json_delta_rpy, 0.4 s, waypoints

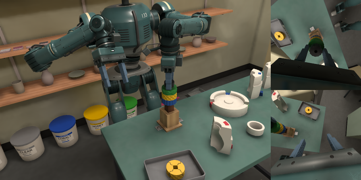R 484 -234 255, 51 0 -86, 37 -90 22, 74. L 513 -33 204, 0 0 -100, -76 64 -1, 47. Base. Camera 1102 -405 580, -81 31 -50, 40 91 -8

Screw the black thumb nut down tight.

{"right": {"position": {"x": 0.1, "y": -0.1, "z": -0.1}}, "left": {"position": {"x": 0.0, "y": 0.0, "z": -0.2}, "rotation": {"roll": 0.2, "pitch": 0.3, "yaw": 49.6}}, "base": {"forward": -0.2, "left": -0.2, "turn_left": 0.0}}
